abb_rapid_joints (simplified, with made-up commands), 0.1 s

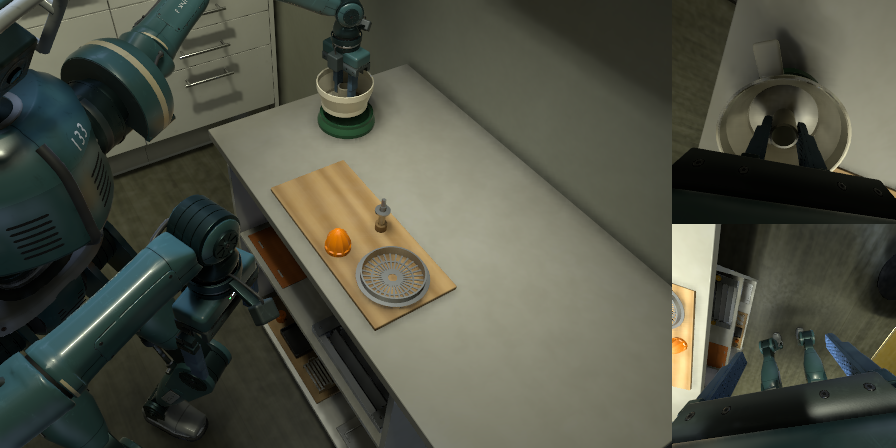R joints 102 22 -84 100 -77 98 -101, 414 -42 243, 0 0 -100, 0 -100 0, 110. L joints 26 108 -63 69 120 -64 30, 223 726 91, 1 1 -100, 94 -33 1, 33. Torso joints 367. Base. Camera 722 -364 933, -28 61 -74, 89 45 2
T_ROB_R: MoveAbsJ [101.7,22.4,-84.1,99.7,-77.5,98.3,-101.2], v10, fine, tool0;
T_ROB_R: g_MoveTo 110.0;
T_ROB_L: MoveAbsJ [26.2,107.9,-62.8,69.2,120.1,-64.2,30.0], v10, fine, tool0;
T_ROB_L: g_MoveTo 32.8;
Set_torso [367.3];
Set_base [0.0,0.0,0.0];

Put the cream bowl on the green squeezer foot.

T_ROB_L: MoveAbsJ [26.2,107.0,-62.0,67.9,120.0,-65.1,29.6], v60, fine, tool0;
T_ROB_L: g_MoveTo 24.7;
Set_base [-0.1,0.0,0.0];
